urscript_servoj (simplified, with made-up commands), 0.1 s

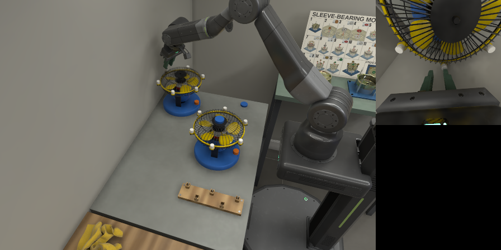R joints 15 56 56 -5 44 11, 748 -270 178, 36 -16 -92, 41 91 0, 25. Torso joints 482. Base. Camera 287 779 862, 24 -68 -69, -95 -31 -2
servoj([0.2683, 0.9803, 0.9817, -0.0805, 0.7744, 0.1978])
rq_move(198)
set_torso([0.482])
set_base([0.000, 0.000, 0.0000])

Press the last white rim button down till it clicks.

servoj([0.2681, 0.9816, 0.9831, -0.0818, 0.7734, 0.1986])
set_base([0.000, 0.000, 0.0001])
